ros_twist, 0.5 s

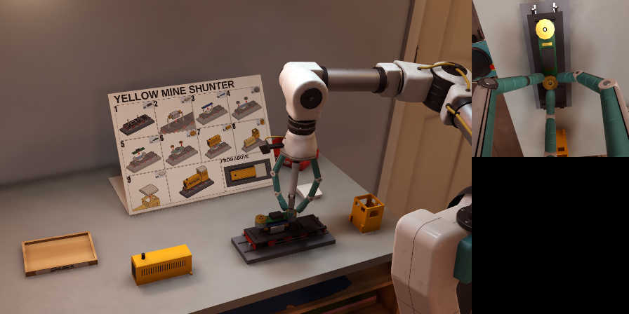R 484 -19 95, 0 0 -100, 72 -69 0, 22, tips 0 -17 200, 15 8 200, -15 9 200. Camera -419 768 878, 72 -50 -48, -54 -84 5

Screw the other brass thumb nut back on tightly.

twist: {linear: {x: -0.001, y: 0.000, z: 0.000}, angular: {x: 0.00, y: 0.00, z: -0.58}}
gripper: {position: 0.000}
thumb: {thumb_x: 0.000, thumb_y: 0.022, thumb_z: -0.007}
index: {index_x: -0.026, index_y: -0.016, index_z: -0.010}
middle: {middle_x: 0.026, middle_y: -0.014, middle_z: -0.011}
